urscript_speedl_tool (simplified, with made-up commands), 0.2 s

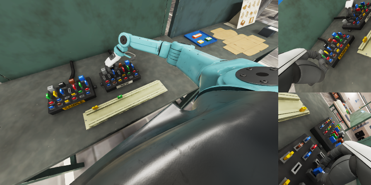R -176 452 464, -13 98 15, -88 -4 -47, 4, tips 15 38 124, 24 57 125, 6 56 125. L -428 290 -6, 0 100 0, 21 0 -98, 0, tips 33 -78 95, 29 -110 121, 6 -40 64. Base. Camera 528, 0 84 54, 100 0 0

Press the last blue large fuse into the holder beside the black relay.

right: speedl(in_tool([0.012, -0.002, 0.036, 0.00, 0.00, 0.00]), a=5)
right: rq_move(255)
right: set_thumb([0.005, 0.042, -0.023])
right: set_index([-0.005, -0.027, -0.012])
right: set_middle([-0.001, -0.022, -0.012])
left: speedl(in_tool([0.000, 0.000, 0.000, 0.00, 0.00, 0.00]), a=5)
left: rq_move(255)
left: set_thumb([0.000, 0.000, 0.000])
left: set_index([0.000, 0.000, 0.000])
left: set_middle([0.000, 0.000, 0.000])
set_base([0.000, 0.000, 0.00])
